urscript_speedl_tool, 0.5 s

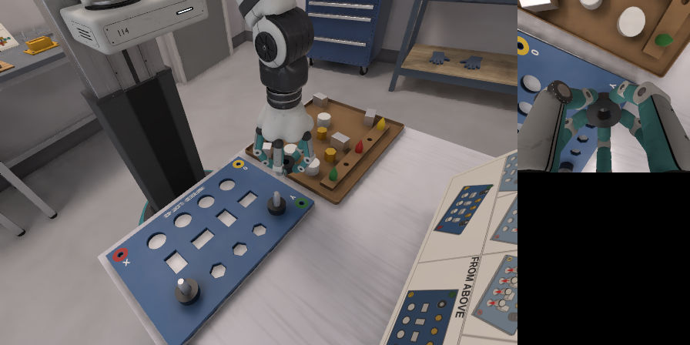R 24 391 411, 0 100 1, 31 1 -95, 34, tips 0 -25 146, 24 -8 146, 15 21 146, -14 20 146, -24 -8 145. Camera 513, -6 71 70, 100 8 0

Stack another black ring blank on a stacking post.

speedl(in_tool([-0.071, 0.065, 0.032, -0.01, 0.00, 0.02]), a=5)
rq_move(223)
set_thumb([0.000, 0.000, 0.000])
set_index([0.000, 0.000, 0.000])
set_middle([0.000, 0.000, 0.000])
set_ring([0.000, 0.000, 0.000])
set_little([-0.001, -0.001, 0.002])
